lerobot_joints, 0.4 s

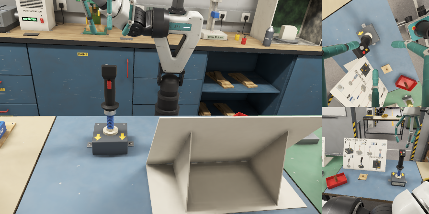R joints 148 48 -117 82 -59 109 86, 495 -274 373, 1 0 -100, -57 82 0, 80, tips 0 -46 199, 40 23 199, -40 23 200. Torso joints 293. Base. Camera 1224 -206 526, -87 12 -48, 9 99 8
{"j1.pos": 147.6, "j2.pos": 48.2, "j3.pos": -117.0, "j4.pos": 81.5, "j5.pos": -59.1, "j6.pos": 108.9, "j7.pos": 85.7, "grip.pos": 46, "thumb_x.pos": 0.0, "thumb_y.pos": -46.5, "thumb_z.pos": 199.2, "index_x.pos": 40.0, "index_y.pos": 23.1, "index_z.pos": 199.5, "middle_x.pos": -40.0, "middle_y.pos": 23.3, "middle_z.pos": 199.6, "t1.pos": 292.7, "forward.pos": 0.0, "left.pos": 0.0, "turn_left.pos": 0.0}

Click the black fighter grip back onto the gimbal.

{"done": true}
